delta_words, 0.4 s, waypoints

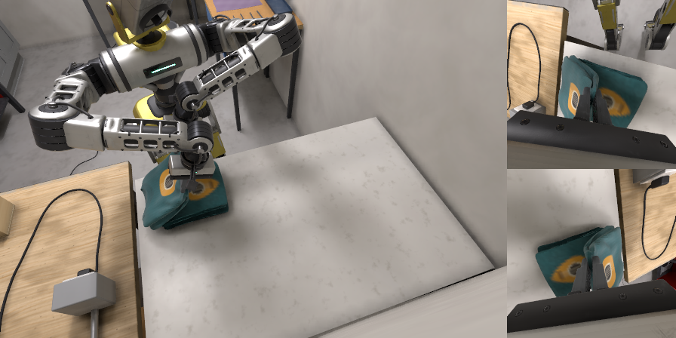R -214 669 391, -36 93 -11, -89 -38 -27, 6. L -257 670 534, -36 93 -10, 89 37 27, 7. Base. Camera 856, -2 83 56, 100 3 0

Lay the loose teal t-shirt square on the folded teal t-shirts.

R right 47 down 61 away 15 tipnear 2 tipleft 4 close 1 L right 47 down 62 away 14 tipnear 2 tipleft 4 close 2 B500500500
